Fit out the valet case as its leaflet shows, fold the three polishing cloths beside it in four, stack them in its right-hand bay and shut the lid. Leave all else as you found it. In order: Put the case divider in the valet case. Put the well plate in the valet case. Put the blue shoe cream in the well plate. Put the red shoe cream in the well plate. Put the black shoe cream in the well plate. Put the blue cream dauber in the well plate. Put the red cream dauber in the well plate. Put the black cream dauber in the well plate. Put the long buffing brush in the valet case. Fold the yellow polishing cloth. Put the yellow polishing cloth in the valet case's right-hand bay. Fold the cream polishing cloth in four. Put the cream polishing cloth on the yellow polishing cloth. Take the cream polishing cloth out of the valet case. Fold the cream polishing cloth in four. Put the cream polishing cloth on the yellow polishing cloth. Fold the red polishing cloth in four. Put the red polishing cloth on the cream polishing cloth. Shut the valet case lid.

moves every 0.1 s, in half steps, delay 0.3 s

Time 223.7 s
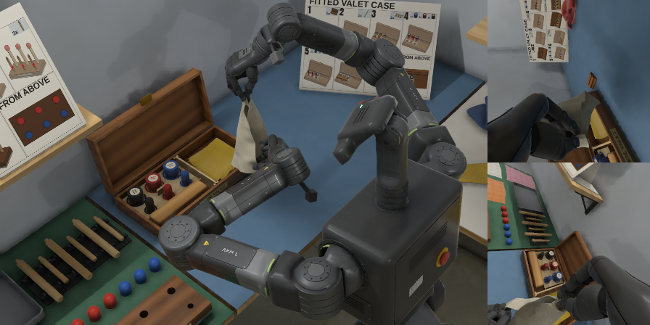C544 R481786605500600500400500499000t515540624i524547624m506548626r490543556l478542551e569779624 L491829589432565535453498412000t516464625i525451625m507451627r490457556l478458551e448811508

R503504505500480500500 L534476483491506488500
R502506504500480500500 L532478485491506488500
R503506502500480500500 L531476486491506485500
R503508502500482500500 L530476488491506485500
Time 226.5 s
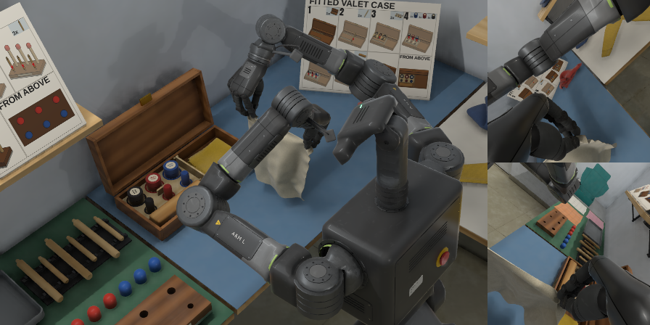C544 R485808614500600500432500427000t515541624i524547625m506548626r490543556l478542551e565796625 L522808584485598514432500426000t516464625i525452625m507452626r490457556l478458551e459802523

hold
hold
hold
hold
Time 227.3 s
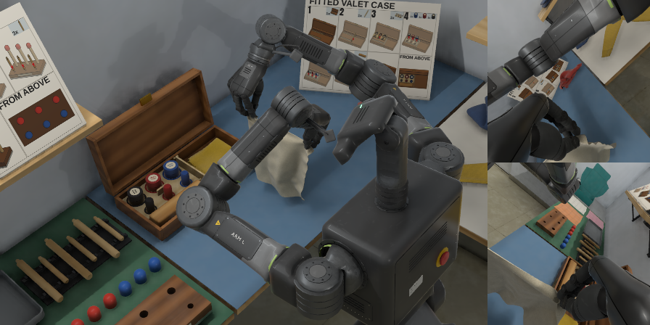C544 R485808614500600500432500427000t515541624i524547625m506548626r490543556l478542551e565796625 L522808584485598514432500426000t516464625i525452625m507452626r490457556l478458551e459802523

hold
hold
hold
hold
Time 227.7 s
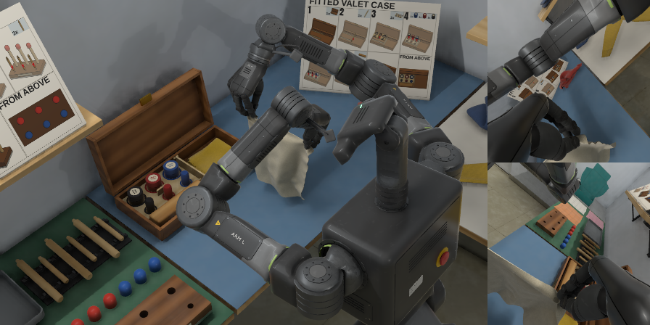C544 R485808614500600500432500427000t515541624i524547625m506548626r490543556l478542551e565796625 L522808584485598514432500426000t516464625i525452625m507452626r490457556l478458551e459802523

hold
hold
hold
hold
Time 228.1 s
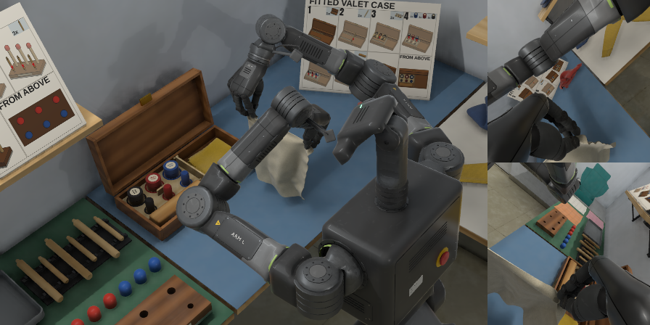C544 R485808614500600500432500427000t515541624i524547625m506548626r490543556l478542551e565796625 L522808584485598514432500426000t516464625i525452625m507452626r490457556l478458551e459802523

hold
hold
R501506496 L502506497
R502516497 L504514495498500499500
R504526498 L505526497
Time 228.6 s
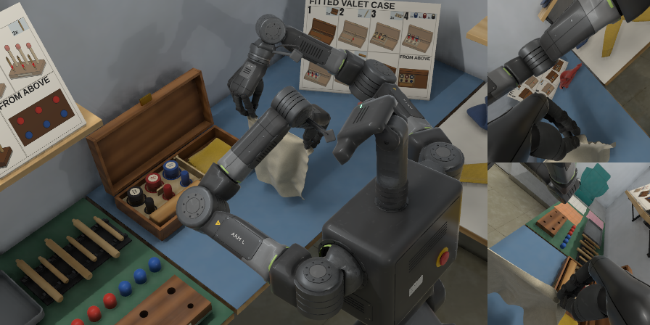C544 R485808614500600500432500427000t515541624i524547625m506548626r490543556l478542551e565796625 L522808584485598514432500426000t516464625i525452625m507452626r490457556l478458551e459802523

R504532498 L505534494498500499500
R497536490 L500536487
R491536483 L492536481498500499500
R481532475e494512498 L483532474
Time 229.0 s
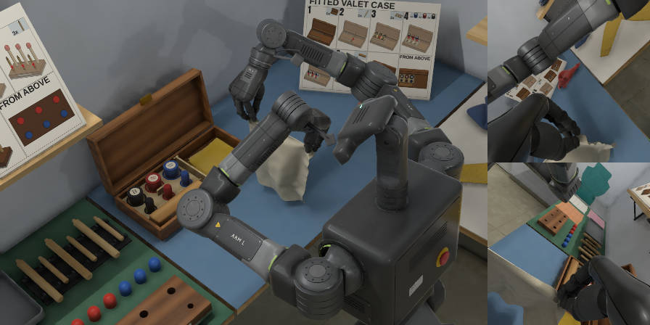C544 R486812614500600500432500427000t515541624i524547625m506548626r490543556l478542551e567798626 L523812584485598514432500426000t516464625i525452625m507452626r490457556l478458551e459804523

R473528469 L478530467498500499500
R469526465 L473528463498500499500
R472528465 L472528465
R472532468 L473530466498500499500
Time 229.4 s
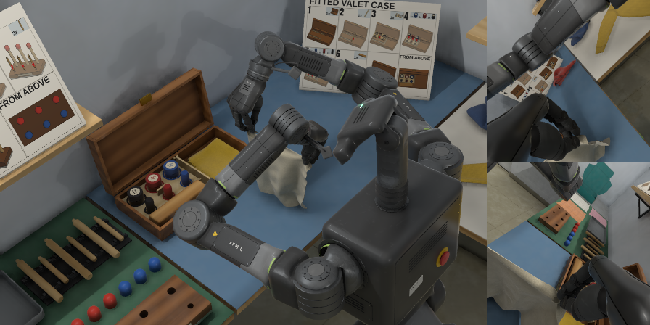C544 R484820611500600500432500427000t515541624i524547625m506548626r490543556l478542551e567802626 L521819580486598513432500426000t516464625i525452625m507452626r490457556l478458551e456810520

R473532469 L476532469497500498500
R473532469 L475534470
R474534472 L475532470
R474534472 L476532469498500499500
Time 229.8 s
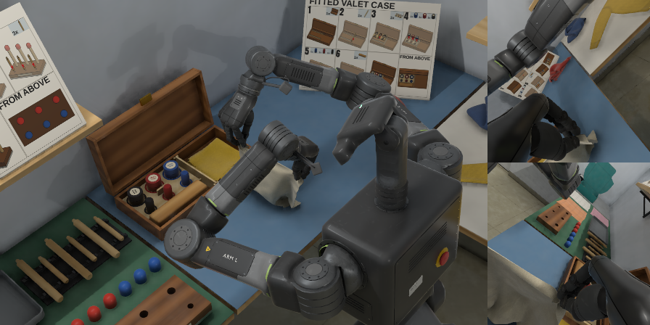C544 R477826605501600500432500427000t515541624i524547625m506548626r490543556l478542551e563805625 L515826573487598512432500426000t516464625i525452625m507452626r490457556l478458551e451816511

R474534472 L476534469
R475534470 L476534469498502499500
R474534472 L475534470498502499500
R474534472 L477534471497500498500
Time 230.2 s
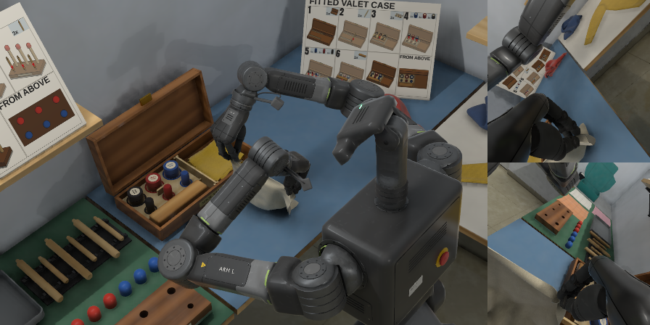C544 R472833599501600499432500427000t515541624i524547625m506548626r490543556l478542551e559809623 L510833568488599511432500426000t516464625i525452625m507452626r490457556l478458551e448822502

R475532473e481510488 L477534471
R477532471 L477532471498500499500
R475532473 L475532470498500499500
R474534472 L476534469
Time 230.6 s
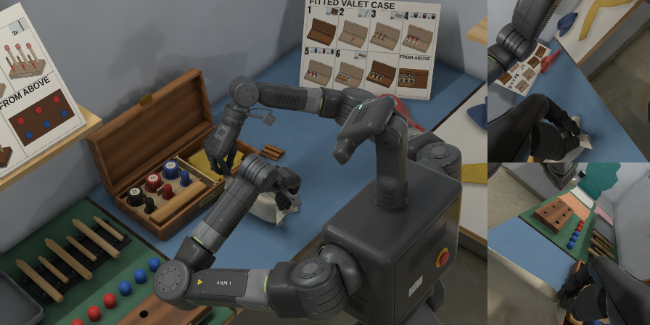C544 R467841593501600499432500427000t515541624i524547625m506548626r490543556l478542551e555813620 L504841562489599509432500427000t516464625i525452625m507452626r490457556l478458551e445828492

R474534472 L475534470498500499500
R475532473 L477534471498500499500
R475534473 L477534471498500499500
R477534474 L477534471498500499500
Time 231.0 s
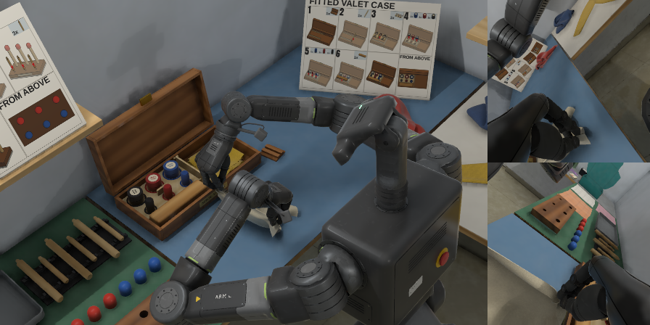C544 R461848587501600499432500427000t515541624i524547625m506548626r490543556l478542551e551815617 L499848556490599509432500427000t516464625i525452625m507452626r490457556l478458551e444832481

R477532474 L477532471498500499500
R475532473 L477532471497500498500
R475534473 L477534471
R475532473 L477534471
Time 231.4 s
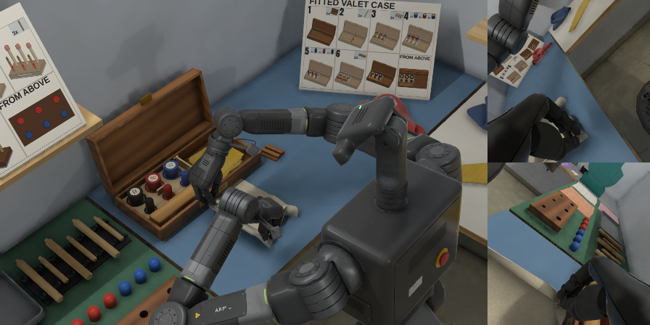C544 R456856581501600500432500427000t515541624i524547625m506548626r490543556l478542551e546819612 L493856550491599508432500427000t516464625i525452625m507452626r490457556l478458551e444835469

R477532474 L477534471498500499500
R475530473 L475530470
R474528472 L473528469498500499500
R474522472e474500472 L475524470498500499500
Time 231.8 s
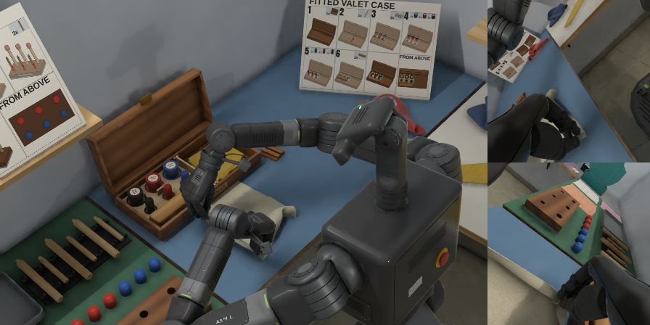C544 R450863575501600499432500427000t515541624i524547625m506548626r490543556l478542551e541822607 L488863544492599507432500427000t516464625i525452625m507452626r490457556l478458551e445836458

R477518474e477498474 L478520473
R484512482e482500478 L483514479498500499500
R489508489 L488510486
R494504495 L495506493498498499500
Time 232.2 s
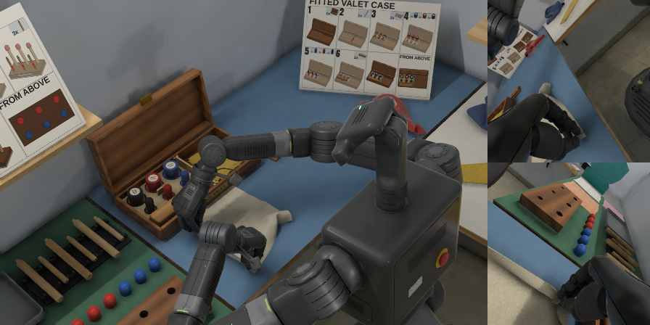C544 R445869569501600500432500427000t515541624i524547625m506548626r490543556l478542551e536824601 L482869538494600506432500427000t516464625i525452625m507452626r490457556l478458551e447835448

L500502497
hold
hold
hold
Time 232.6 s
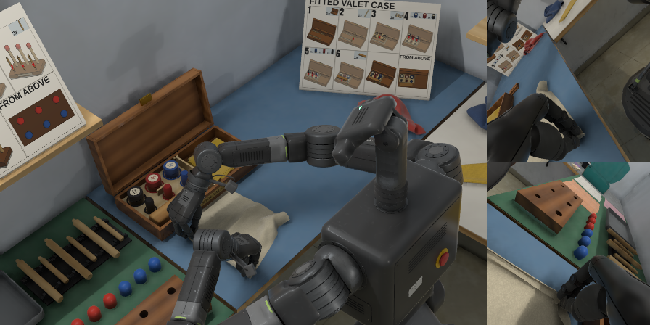C544 R442871566501600500432500427000t515541624i524547625m506548626r490543556l478542551e533824598 L480871536495600505432500426000t516464625i525452625m507452626r490457556l478458551e447834443

R505486504 L504488501497500498500
R506474505498500499500 L506476502495500496500
R508460509497500498500 L509462505492500494500
R511452509497500498500 L511452506490500490500
R511442509495500496500 L512444507489500489500
R511438509497500495500 L512438507489500489500
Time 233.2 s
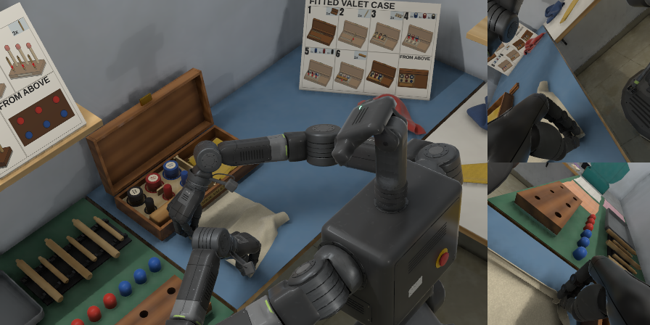C544 R443869567501600499432500427000t515541624i524547625m506548626r490543556l478542551e533823598 L480869536496600504432500426000t516464625i525452625m507452626r490457556l478458551e447834444

R513432510497500495500 L512436507489500489500
R514432511497500495500 L514436508487500487500
R514432511494500495500 L513436510487500487500
R514434511494500495500 L513436510489500489500
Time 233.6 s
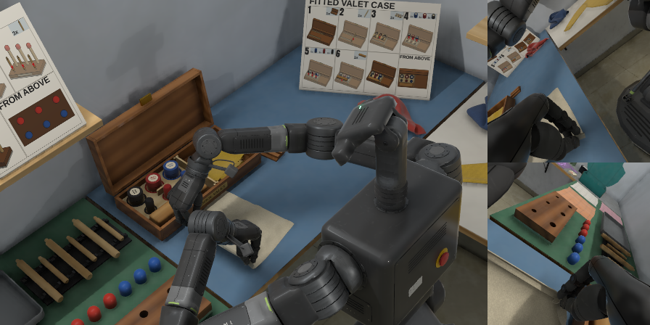C544 R444859568504600496432500427000t515541624i524547624m506548626r490543556l478542551e533819600 L482859537503600497432500426000t516464625i525452625m507452626r490457556l478458551e444831451

R514434511495500496500e495460506 L514436508489500489500
R514432511497500495500 L515436510489500489500
R516434512 L514436511490500490500
R516434512497500498500 L514436511490500490500
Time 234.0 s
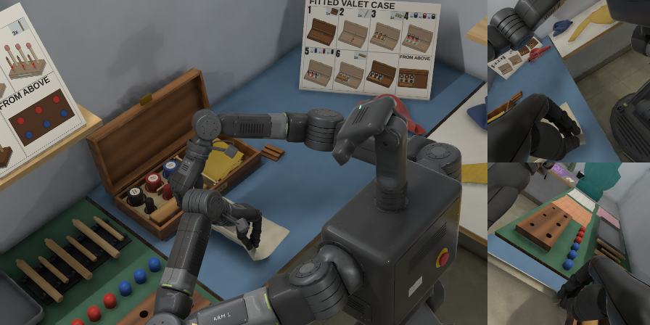C544 R447846569508599493432500427000t515541624i524547624m506548626r490543556l478542551e533813602 L484846538512599489432500427000t516464625i525452625m507452626r490457556l478458551e442828459

R516434512495500496500 L514436511490500490500
R514434511495500496500 L515436510490500490500
R514434511495498496500 L515436510490500490500
R516434512 L514438511492500491500
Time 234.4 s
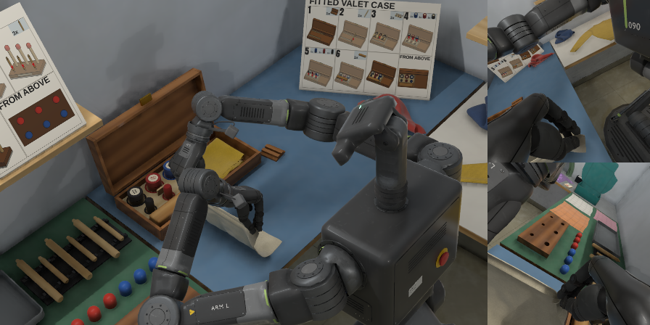C544 R449833571510599490432500427000t515541624i524547624m506548626r490543556l478542551e533805603 L487833540519596482432500427000t516464625i525452625m507452626r490457556l478458551e440823468

R514438511498500496500 L514442511492500491500
R513444510498500496500 L514448508492500491500
R511456509497500498500 L511458506492500494500e498474522
R511468506498500499500 L509468505495500496500
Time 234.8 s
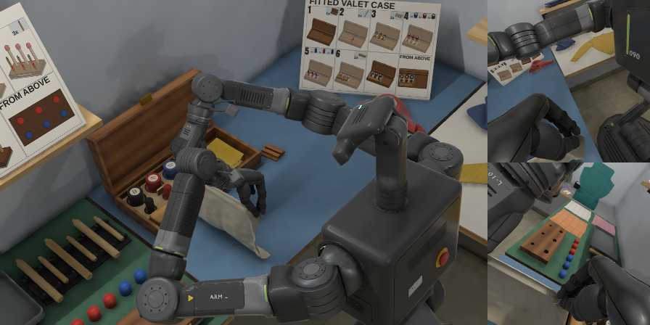C544 R452821573513598487432500427000t515541624i524547625m506549626r490543556l478542551e532799602 L489821542526594476432500427000t516464625i525452625m507452626r490457556l478458551e439818476

R508480503 L508482503
hold
hold
R503496502
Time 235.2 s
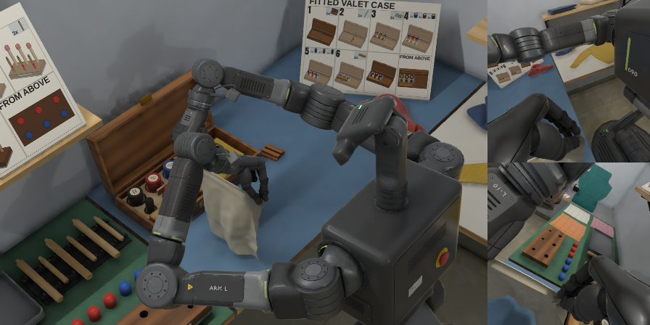C544 R453812575515598486432500427000t515541624i524547625m506549626r490543556l478542551e532794602 L491812544530591472432500427000t516464625i525452625m507452626r490457556l478458551e439813481

hold
hold
hold
hold
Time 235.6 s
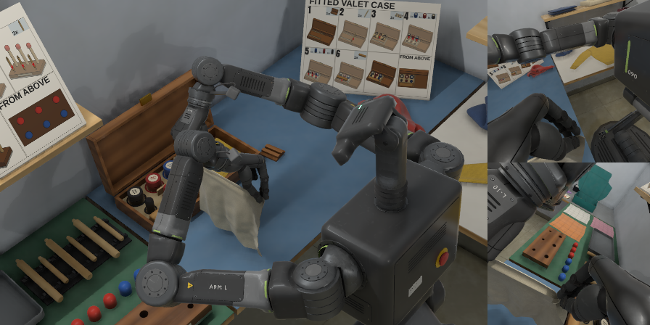C544 R453812575516598486432500427000t515541624i524547625m506549626r490543556l478542551e532793601 L491811544530591471432500427000t516464625i525452625m507452626r490457556l478458551e439812482

hold
hold
hold
hold
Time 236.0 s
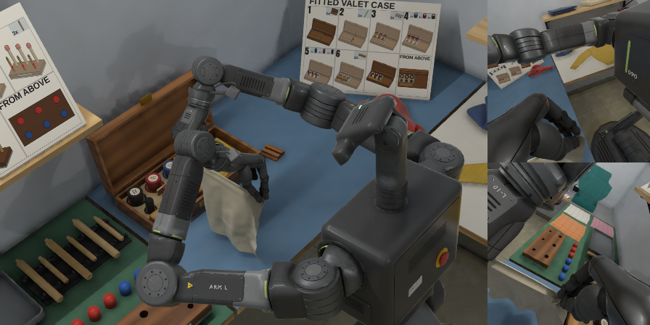C544 R454811575516598486432500427000t515541624i524547625m506549626r490543556l478542551e532793601 L491811544530591471432500427000t516464625i525452625m507452626r490457556l478458551e439812482

hold
hold
hold
hold
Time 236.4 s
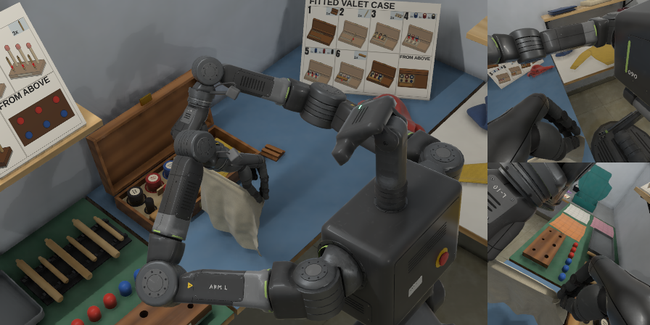C544 R453811575516598486432500427000t515541624i524547625m506549626r490543556l478542551e532793601 L491811544530591471432500427000t516464625i525452625m507452626r490457556l478458551e439812482

hold
hold
hold
hold
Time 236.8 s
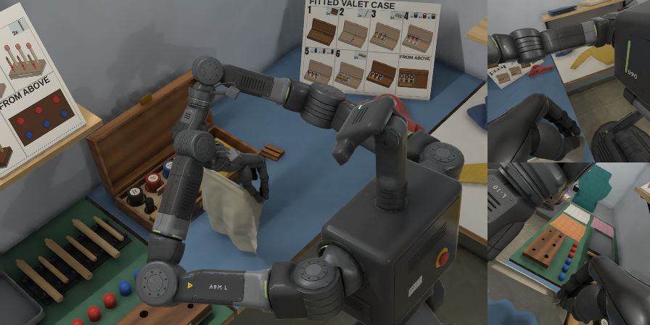C544 R453811575516598486432500427000t515541624i524547625m506549626r490543556l478542551e532793601 L491811544530591471432500427000t516464625i525452625m507452626r490457556l478458551e439812482

hold
hold
hold
hold
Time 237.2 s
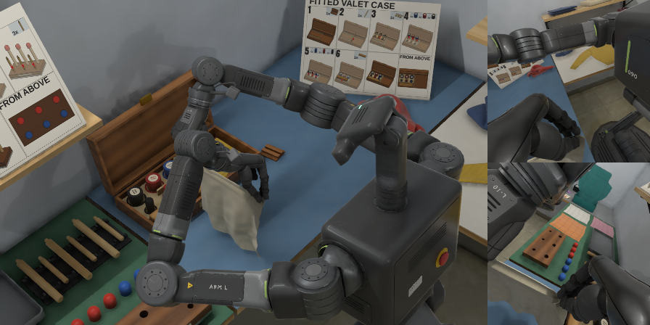C544 R453811575516598486432500427000t515541624i524547625m506549626r490543556l478542551e532793601 L491811544530591471432500427000t516464625i525452625m507452626r490457556l478458551e439812482

hold
hold
hold
hold
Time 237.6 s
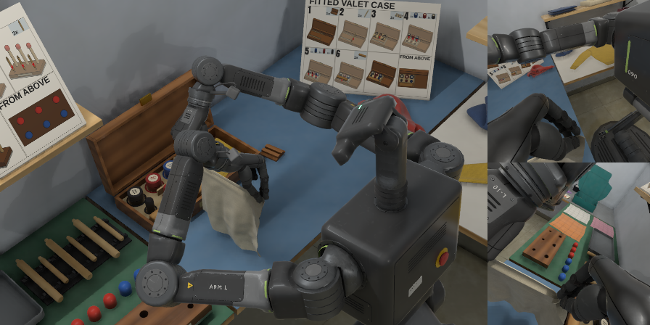C544 R453811575516598486432500427000t515541624i524547625m506549626r490543556l478542551e532793601 L491811544530591471432500427000t516464625i525452625m507452626r490457556l478458551e439812482

R506504505 L506506502
R509512507e511506511 L509514505
R513522513 L515524510
R518526516 L519528515
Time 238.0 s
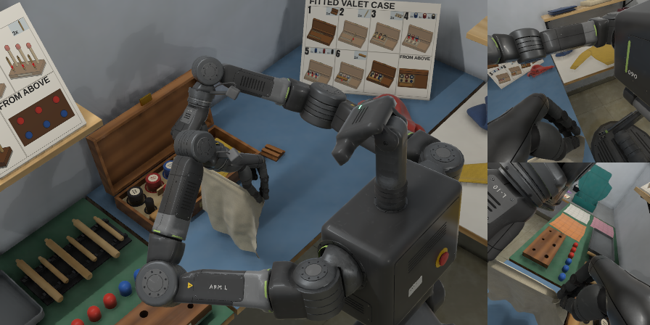C544 R453811575516598486432500427000t515541624i524547625m506549626r490543556l478542551e532793601 L491811544530591471432500427000t516464625i525452625m507452626r490457556l478458551e439812482

R523528523 L524530521
R529526531 L530528526
R532524533 L535526530502500501500
R534526534 L537526531
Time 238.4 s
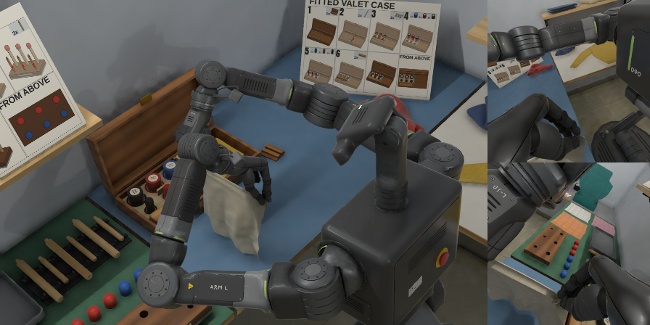C544 R455816577516598486432500427000t515541624i524547625m506549626r490543556l478542551e534796604 L493816546530591471432500427000t516464625i525452625m507452626r490457556l478458551e439815483

R532526533 L532528530
R531530532 L531532529
R528530529 L530532526502498501500
R529532528 L530534526
